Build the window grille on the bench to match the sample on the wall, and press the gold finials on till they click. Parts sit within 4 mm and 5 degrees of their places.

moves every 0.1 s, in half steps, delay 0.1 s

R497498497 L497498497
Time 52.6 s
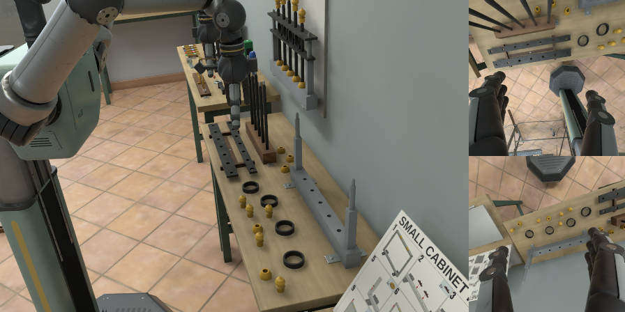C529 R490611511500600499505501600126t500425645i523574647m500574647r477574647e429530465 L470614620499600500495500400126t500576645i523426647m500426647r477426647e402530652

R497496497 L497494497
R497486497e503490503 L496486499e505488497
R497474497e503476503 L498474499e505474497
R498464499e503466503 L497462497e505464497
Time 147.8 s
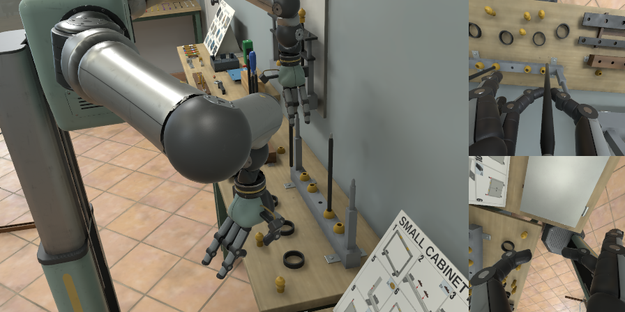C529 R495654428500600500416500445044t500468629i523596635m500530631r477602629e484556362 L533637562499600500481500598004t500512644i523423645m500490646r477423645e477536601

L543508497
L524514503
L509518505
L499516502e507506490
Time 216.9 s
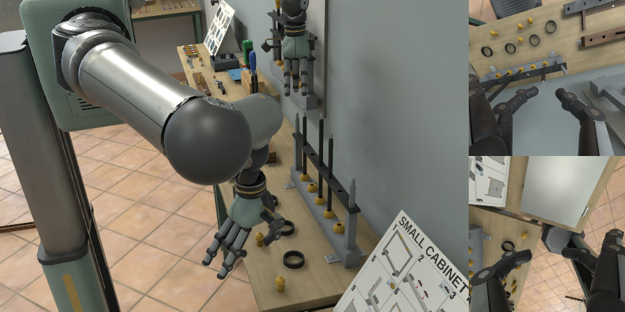C529 R496654428500600500416500445044t500468629i523596635m500530631r477602629e484556361 L532617569499600499518501598027t500523645i523397629m500478646r477397629e470517602

L467508605502524501500e456516553
L468508603502526501500e457524552
L468508603500526500500e455516545
L468508603500524500500e455512538
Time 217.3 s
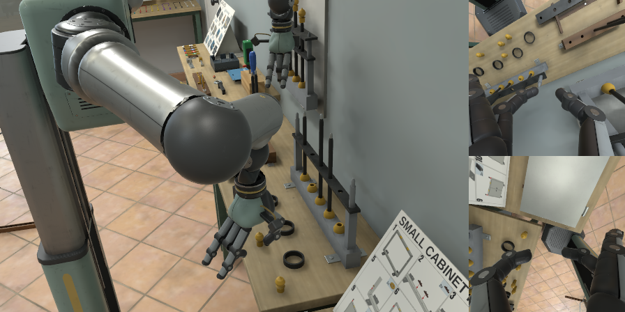C529 R495654428500600500416500445044t500468629i523596635m500530631r477602629e484556361 L525619589499600499535501594027t500523645i523397629m500478646r477397629e461520611

L467508601503524499500e459524538
L464510602503524499500
L467508601500524500500
L469508601500524500500
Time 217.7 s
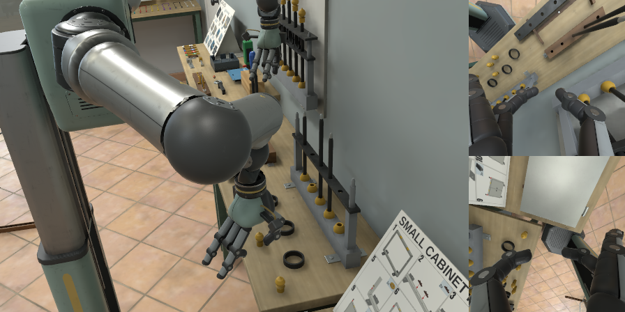C529 R495654428500600500416500445044t500468629i523596635m500530631r477602629e484556361 L518621612500600499551501586027t500523645i523397629m500478646r477397629e450524620

L469508599502524501500e471520520
L467508599503526499500
L467508599501526498500
L469508593500524500500e489520509
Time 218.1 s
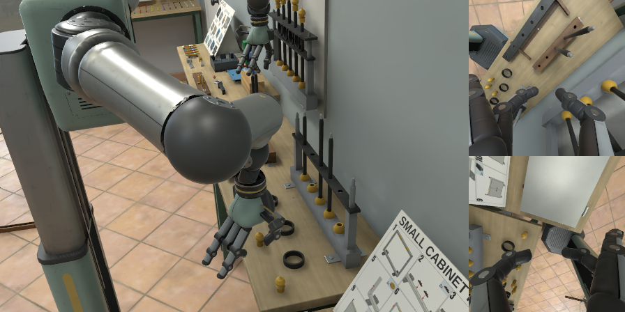C529 R495654428500600500416500445044t500468629i523596635m500530631r477602629e484556361 L511623634500600499567501574027t500523645i523397629m500478646r477397629e442528625

L475506574502518501500e498520506
L483504549502512501500
L493500521
L497498503
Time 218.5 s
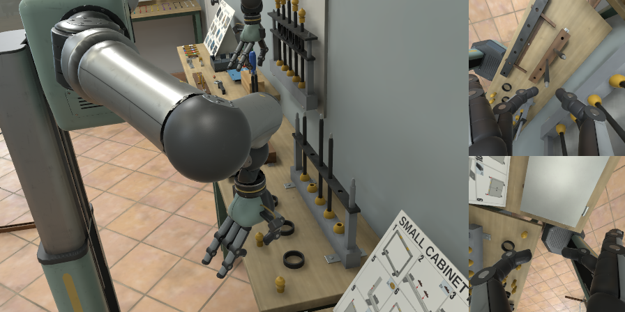C529 R495654429500600499416500445044t500468629i523596635m500530631r477602629e484556362 L507625649500600499575501566027t500523645i523397629m500478646r477397629e440531627

L499496497503500499500
hold
hold
hold
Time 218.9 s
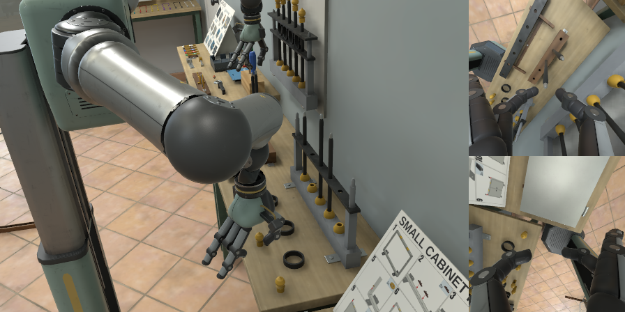C529 R495654428500600500417500445044t500468629i523596635m500530631r477602629e484556362 L507624649500600500576500566027t500523645i523397629m500478646r477397629e439531627

hold
L497498495
L498500493
hold
hold
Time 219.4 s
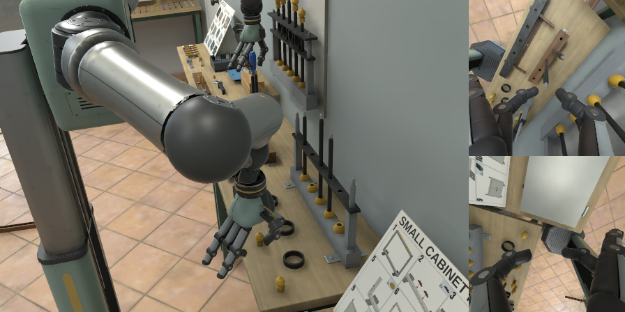C529 R495654428500600500416500445044t500468629i523596635m500530631r477602629e484556362 L507625649500600500575500566027t500523645i523397629m500478646r477397629e439531627

hold
L497506497
L495520496
L495548496
L497572497e514550502
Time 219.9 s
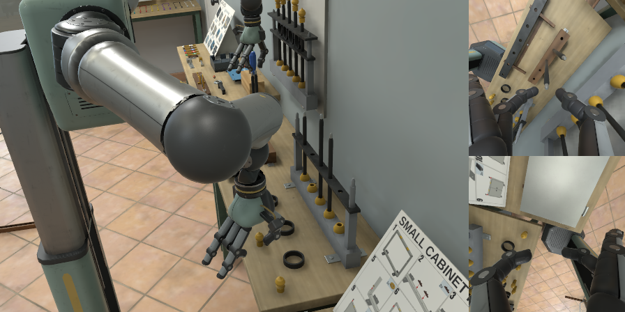C529 R495654428500600500416500445044t500468629i523596635m500530631r477602629e484556362 L507627648500600500575500566027t500523645i523397629m500478646r477397629e439532627

L498586499e516560501
L497590501e517554499
L499570497e513544498
L497548497
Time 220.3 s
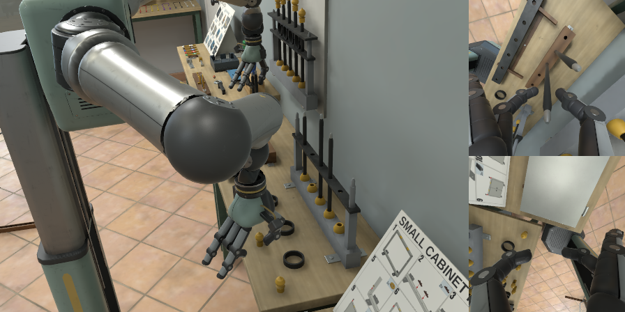C529 R496654428500600500416500445044t500468629i523596635m500530631r477602629e484556361 L507645648500600500575500566027t500523645i523397629m500479646r477397629e442543627

L497524497
L496510499
hold
hold
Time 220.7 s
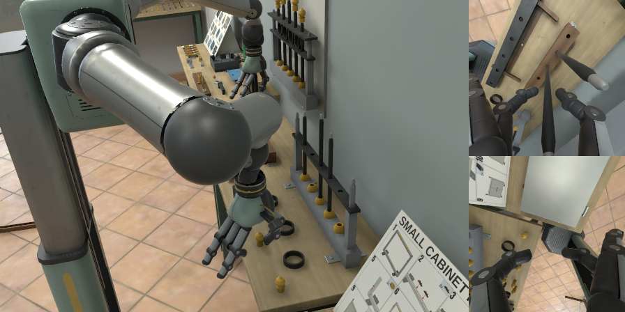C529 R495654428500600500417500445044t500468629i523596635m500530631r477602629e484557361 L507653648500600500575500566027t500523645i523397629m500479646r477397629e443547627

L499502497t500499500m500501500
Lt500495500m500504500
L498502499
Lm500504500
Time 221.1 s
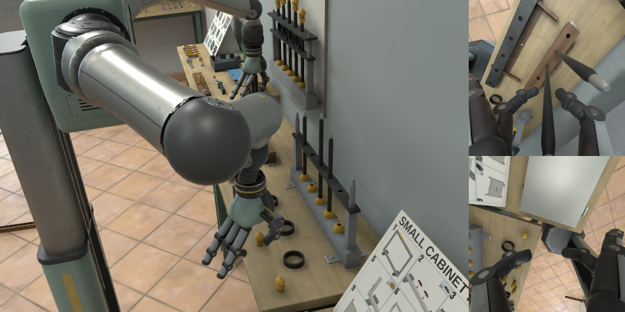C529 R495654428500600500417500445044t500468629i523596635m500530631r477602629e484557361 L507653648500600500575500566025t500523645i523397629m500479646r477397629e443547627

Lt500495500m500505500
Lt500495500
Lm500505500
Lt500495500m500505500
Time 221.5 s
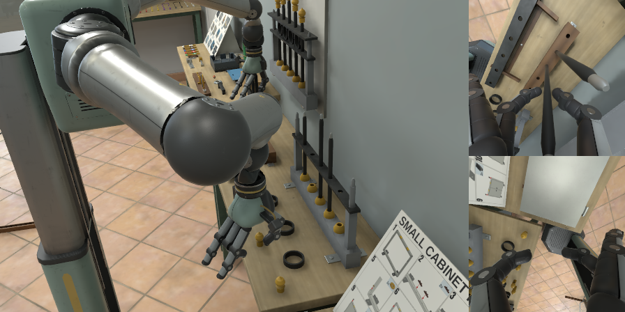C529 R495654428500600500416500445044t500468629i523596635m500530631r477602629e484557361 L507653648500600500575500566014t500517645i523397629m500485646r477397629e443547627

Lt500495500m500505500
Lt500501500m500505500
Lt500490495i500502501m500516492r500502502
Lt500478488i500504504m500532480r500506505
Lt500469481i500506505m500542468
